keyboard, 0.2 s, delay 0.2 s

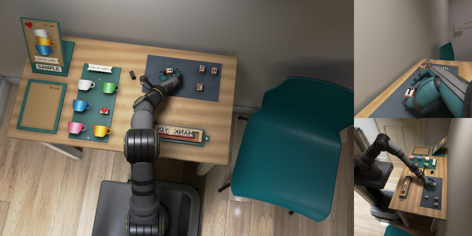R -20 1229 502, -10 56 82, 99 0 12, 20, tips 13 16 104, 12 62 105, 6 36 62. Base. Camera 2068, 1 97 25, 100 -1 0

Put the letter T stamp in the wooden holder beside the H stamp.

> f1 x8 thumb 0 2 0 index 0 -2 0
